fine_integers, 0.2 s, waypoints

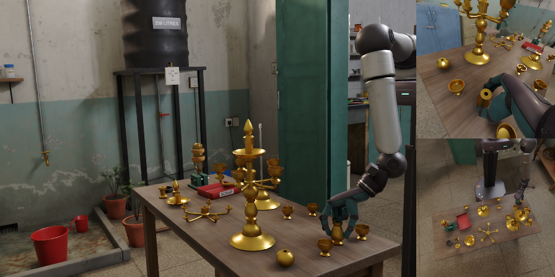R 535 222 33, 35 24 -91, 57 -82 0, 30, tips 15 24 124, 24 69 125, 6 70 125, -10 41 57, -22 41 51. Base. Camera 1190 1016 462, -34 -93 -15, -94 35 -5
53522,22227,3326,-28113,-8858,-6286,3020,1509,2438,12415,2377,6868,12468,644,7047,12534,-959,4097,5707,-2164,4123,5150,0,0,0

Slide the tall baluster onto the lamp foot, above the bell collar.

53708,20995,5659,-28195,-8538,-6393,1559,1528,3629,12121,2301,6423,12370,632,6334,12330,-1059,4183,5654,-2137,4134,5104,0,0,0
